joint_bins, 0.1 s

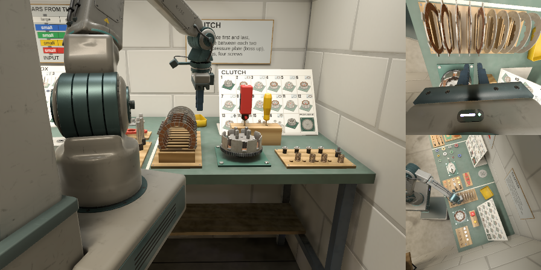R joints -29 34 -46 105 39 50 29, 573 -32 948, 11 7 -99, 90 42 13, 18. Torso joints 499. Base. Camera -351 -319 1155, 91 27 -31, 29 -96 1

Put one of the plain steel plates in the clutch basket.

120 134 126 118 124 137 147 42 128 128 128 128
